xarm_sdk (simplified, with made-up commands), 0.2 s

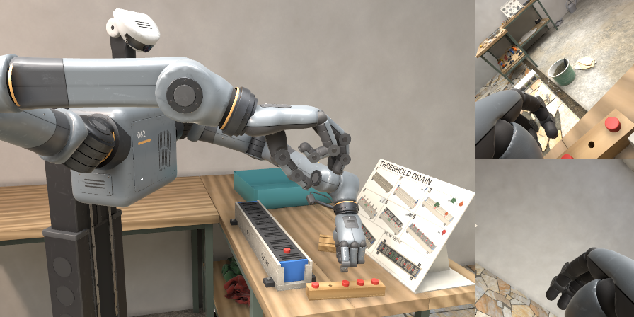R 589 -344 426, 45 22 -87, 79 37 50, 31, tips 17 23 124, 26 71 124, 6 70 124, -13 40 66. L 621 70 73, 0 -2 -100, -34 94 -2, 15, tips 18 -25 107, 26 -68 108, 6 -44 74, -13 -40 67. Base. Camera 645 -904 565, -30 93 -21, 95 31 0
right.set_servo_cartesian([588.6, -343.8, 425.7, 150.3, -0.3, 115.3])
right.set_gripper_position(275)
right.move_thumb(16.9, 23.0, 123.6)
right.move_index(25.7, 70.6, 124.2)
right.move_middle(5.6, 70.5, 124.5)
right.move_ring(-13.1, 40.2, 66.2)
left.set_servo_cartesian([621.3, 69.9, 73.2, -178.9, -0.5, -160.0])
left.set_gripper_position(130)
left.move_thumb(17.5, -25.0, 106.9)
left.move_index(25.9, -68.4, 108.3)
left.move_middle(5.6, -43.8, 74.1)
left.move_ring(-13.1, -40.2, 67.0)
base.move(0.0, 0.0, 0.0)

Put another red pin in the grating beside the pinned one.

right.set_servo_cartesian([588.4, -343.3, 425.5, 150.3, -0.3, 115.3])
right.move_thumb(17.1, 23.2, 123.6)
right.move_index(25.1, 69.9, 124.1)
right.move_middle(5.6, 70.8, 124.4)
right.move_ring(-13.3, 40.0, 66.0)
left.set_servo_cartesian([633.2, 65.1, 54.1, -178.1, 0.1, -157.1])
left.set_gripper_position(132)
left.move_thumb(17.5, -23.3, 107.2)
left.move_index(25.9, -68.4, 108.5)
left.move_middle(5.6, -43.8, 75.2)
left.move_ring(-13.1, -40.2, 66.7)
